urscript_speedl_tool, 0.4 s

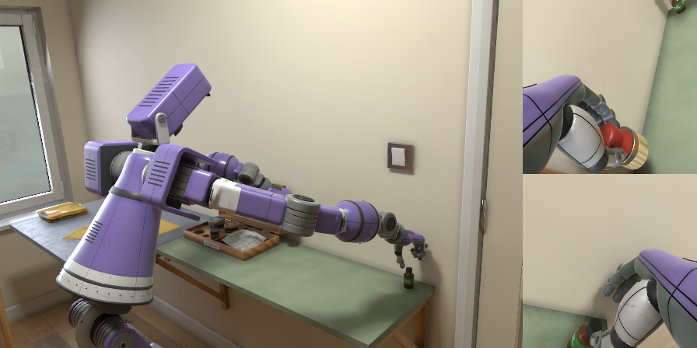R 433 634 1291, 16 97 17, 88 -22 41, 48, tips 15 15 125, 24 78 125, 7 78 126, -10 41 66. L 62 585 1638, 17 97 17, -98 15 9, 23, tips 15 -27 124, 24 -64 125, 6 -65 125, -10 -42 56. Base. Camera 730, -2 24 97, 100 6 0

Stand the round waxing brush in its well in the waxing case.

speedl(in_tool([0.000, 0.000, 0.000, 0.00, 0.00, 0.00]), a=5) # right
rq_move(127) # right
set_thumb([0.000, 0.000, 0.000]) # right
set_index([0.000, 0.000, 0.000]) # right
set_middle([0.000, 0.000, 0.000]) # right
set_ring([0.000, 0.000, 0.000]) # right
speedl(in_tool([-0.045, 0.219, -0.036, -0.09, 0.11, 0.00]), a=5) # left
rq_move(233) # left
set_thumb([0.000, 0.000, 0.000]) # left
set_index([0.000, 0.000, 0.000]) # left
set_middle([0.000, 0.000, 0.000]) # left
set_ring([0.000, 0.000, 0.000]) # left
set_base([0.000, 0.000, 0.000])
